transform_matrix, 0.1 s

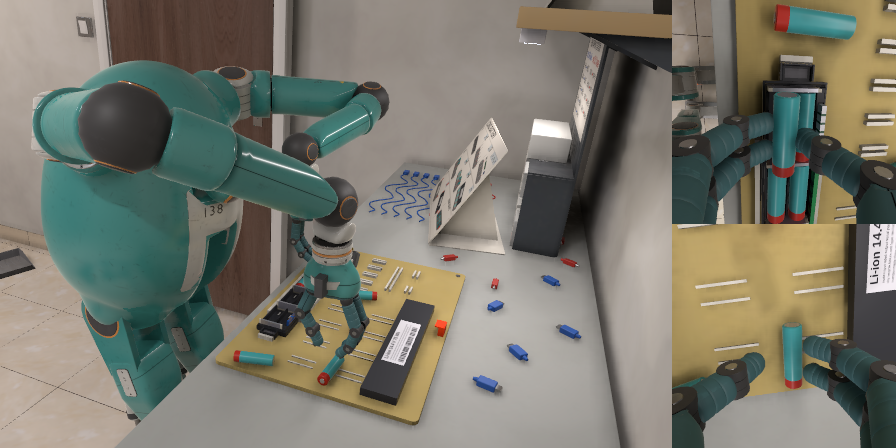R 453 -188 59, 5 0 -100, 100 -7 5, 28, tips 0 -23 145, 12 22 146, -12 22 147. L 310 104 52, 17 10 -98, 99 -1 17, 13, tips 0 16 145, 12 -14 146, -12 -14 147. Base. Camera 680 -846 550, -31 87 -38, 93 35 6
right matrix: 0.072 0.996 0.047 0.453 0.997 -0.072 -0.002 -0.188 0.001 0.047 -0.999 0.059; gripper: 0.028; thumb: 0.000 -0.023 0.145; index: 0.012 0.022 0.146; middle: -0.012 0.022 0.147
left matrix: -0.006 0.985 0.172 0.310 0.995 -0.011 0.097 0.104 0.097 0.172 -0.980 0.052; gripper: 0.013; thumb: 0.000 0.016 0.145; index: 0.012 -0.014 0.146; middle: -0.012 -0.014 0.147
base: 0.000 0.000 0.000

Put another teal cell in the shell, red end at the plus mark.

right matrix: 0.075 0.996 0.039 0.462 0.997 -0.075 -0.002 -0.202 0.001 0.039 -0.999 0.052; index: 0.012 0.021 0.146
left matrix: -0.007 0.986 0.167 0.309 0.995 -0.009 0.097 0.104 0.097 0.167 -0.981 0.052; gripper: 0.000; thumb: 0.000 0.001 0.139; index: 0.012 -0.003 0.142; middle: -0.012 -0.001 0.142
